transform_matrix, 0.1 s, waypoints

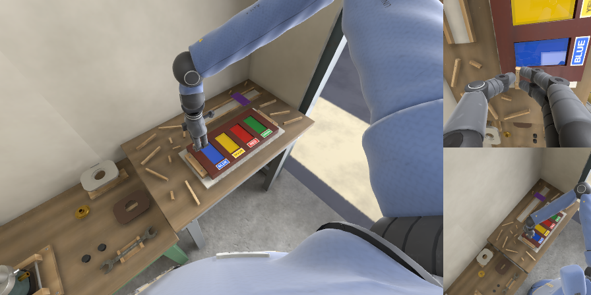R 648 -29 99, 11 4 -99, -94 -31 -12, 5, tips 0 -14 176, 15 14 178, -15 14 178. Base. Head -13 53. Camera 130 -22 743, 58 -13 -80, -23 -97 0
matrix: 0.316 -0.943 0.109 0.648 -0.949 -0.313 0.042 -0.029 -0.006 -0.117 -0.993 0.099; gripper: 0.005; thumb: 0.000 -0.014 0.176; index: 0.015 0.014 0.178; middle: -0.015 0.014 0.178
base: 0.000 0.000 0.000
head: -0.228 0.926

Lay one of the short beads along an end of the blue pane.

matrix: 0.425 -0.899 0.102 0.668 -0.905 -0.422 0.053 -0.061 -0.004 -0.115 -0.993 0.090; gripper: 0.000; thumb: 0.000 -0.005 0.173; index: 0.015 0.008 0.175; middle: -0.015 0.007 0.176
head: -0.228 0.924
